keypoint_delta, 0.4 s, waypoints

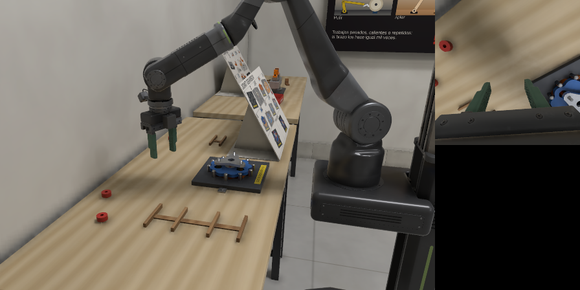R -158 377 956, 0 100 1, 66 0 75, 60. Base. Camera 494, 0 35 94, 100 0 0

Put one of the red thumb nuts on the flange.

R389502459528501494472501502 B500500500
